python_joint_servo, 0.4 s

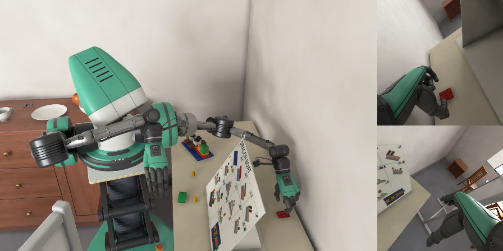R joints 133 3 -81 103 -98 104 -76, 413 123 988, -1 0 -100, 99 -11 -1, 96, tips 15 -12 123, 21 106 124, 4 106 125, -13 107 122, -28 104 102. L joints -22 64 50 94 83 -64 -21, 453 585 770, 0 0 -100, -100 6 0, 33, tips 16 -13 112, 16 -78 110, 6 -44 75, -10 -40 66, -21 -39 60. Torso joints 120. Base. Camera 1263 -24 1700, -83 24 -50, 29 96 -2
right.servo_j([2.326, 0.047, -1.419, 1.796, -1.712, 1.812, -1.333])
right.gripper.move(0.096)
right.move_thumb(0.015, -0.012, 0.123)
right.move_index(0.021, 0.106, 0.124)
right.move_middle(0.004, 0.106, 0.125)
right.move_ring(-0.013, 0.107, 0.122)
right.move_little(-0.028, 0.104, 0.102)
left.servo_j([-0.384, 1.125, 0.868, 1.648, 1.454, -1.109, -0.360])
left.gripper.move(0.033)
left.move_thumb(0.016, -0.013, 0.112)
left.move_index(0.016, -0.078, 0.110)
left.move_middle(0.006, -0.044, 0.075)
left.move_ring(-0.010, -0.040, 0.066)
left.move_little(-0.021, -0.039, 0.060)
torso.move(0.120)
base.move(0.000, 0.000, 0.000)

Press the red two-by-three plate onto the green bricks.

right.servo_j([2.325, 0.047, -1.420, 1.796, -1.713, 1.812, -1.334])
left.servo_j([-0.381, 1.141, 0.817, 1.590, 1.523, -1.072, -0.477])
left.gripper.move(0.023)
left.move_thumb(0.016, -0.021, 0.107)
left.move_index(0.017, -0.072, 0.106)
left.move_middle(0.006, -0.044, 0.074)
left.move_little(-0.021, -0.039, 0.059)
